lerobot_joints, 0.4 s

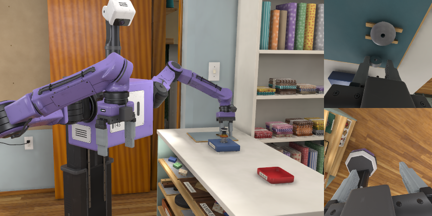R joints 94 77 113 113 40 150 157, 414 -355 232, 0 0 -100, 0 -100 0, 94. L joints 48 122 95 82 -24 -76 105, 209 707 32, 18 -18 -97, 69 73 -1, 38. Torso joints 718. Base. Camera 1087 -1041 506, -59 79 -17, 80 61 1
{"right_j1.pos": 93.8, "right_j2.pos": 77.4, "right_j3.pos": 112.6, "right_j4.pos": 113.3, "right_j5.pos": 40.2, "right_j6.pos": 150.0, "right_j7.pos": 156.8, "right_grip.pos": 100, "left_j1.pos": 47.5, "left_j2.pos": 121.9, "left_j3.pos": 95.2, "left_j4.pos": 82.1, "left_j5.pos": -24.4, "left_j6.pos": -75.8, "left_j7.pos": 105.2, "left_grip.pos": 40, "t1.pos": 718.1, "forward.pos": 0.0, "left.pos": 0.0, "turn_left.pos": 0.0}

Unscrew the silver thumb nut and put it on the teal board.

{"right_j1.pos": 93.8, "right_j2.pos": 77.3, "right_j3.pos": 112.5, "right_j4.pos": 113.3, "right_j5.pos": 40.1, "right_j6.pos": 150.1, "right_j7.pos": 156.8, "right_grip.pos": 100, "left_j1.pos": 65.9, "left_j2.pos": 113.4, "left_j3.pos": 74.6, "left_j4.pos": 58.6, "left_j5.pos": 11.7, "left_j6.pos": -98.8, "left_j7.pos": 91.3, "left_grip.pos": 40, "t1.pos": 718.1, "forward.pos": 0.0, "left.pos": 0.0, "turn_left.pos": 0.0}
